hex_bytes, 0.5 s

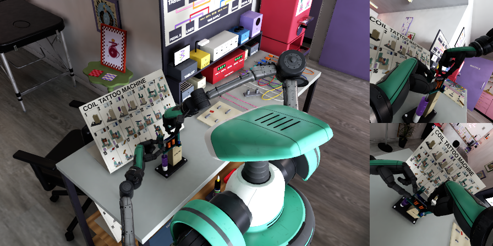R -50 868 969, -3 100 2, -85 -4 52, 1, tips 11 35 125, 19 58 126, 6 44 72, -10 41 65, -21 41 57. L -95 896 920, 79 15 60, 47 49 -73, 1, tips 15 -35 125, 16 -59 125, 7 -44 74, -10 -40 66, -22 -39 60. Base. Camera 1950, 0 65 76, 100 0 0

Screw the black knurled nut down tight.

800800800800800800EC57F575E81C7D18A6826800800800800800800800800800800800800800800800FCD800800800800800800800800800800800800800800800800800800
